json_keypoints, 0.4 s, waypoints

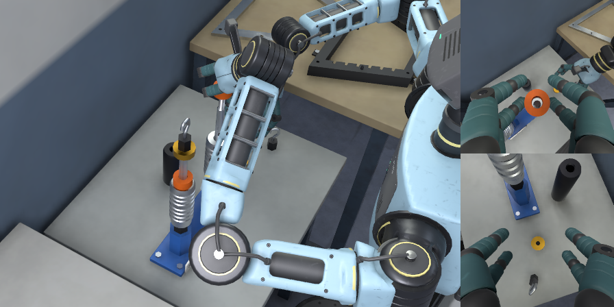R 447 -203 854, 22 45 -87, 90 -44 0, 75, tips 19 -46 131, 19 46 131, -19 45 131, -19 -45 131. L 474 -62 1087, 47 -49 -73, -72 -69 0, 27, tips 19 22 131, 19 -21 131, -19 -23 131, -19 23 131. Base. Camera 212 811 1897, 17 -65 -74, -94 -34 8
{"right": {"points": [420.9, -256.7, 958.2, 403.9, -182.4, 854.0, 489.6, -223.8, 853.9], "thumb": [18.8, -45.7, 131.0], "index": [18.6, 45.7, 131.4], "middle": [-18.6, 45.1, 131.4], "ring": [-18.6, -45.3, 131.1]}, "left": {"points": [417.6, -3.0, 1175.6, 457.2, -77.9, 1087.4, 491.1, -45.3, 1087.4], "thumb": [18.6, 21.7, 131.0], "index": [18.6, -21.4, 130.8], "middle": [-18.6, -22.8, 131.3], "ring": [-18.6, 22.8, 131.1]}, "base": [0.0, 0.0, 0.000]}

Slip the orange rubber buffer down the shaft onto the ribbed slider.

{"right": {"points": [420.9, -256.4, 958.2, 403.8, -182.1, 853.9, 489.9, -223.7, 853.9], "thumb": [18.8, -45.0, 130.9], "index": [18.6, 45.3, 131.3], "middle": [-18.6, 45.4, 131.4], "ring": [-18.6, -45.3, 131.9]}, "left": {"points": [416.9, -2.9, 1160.2, 456.1, -78.2, 1072.1, 490.6, -44.9, 1072.1], "thumb": [18.6, 21.9, 131.0], "index": [18.6, -21.9, 130.5], "middle": [-18.6, -9.8, 127.4], "ring": [-18.6, 10.8, 128.1]}}
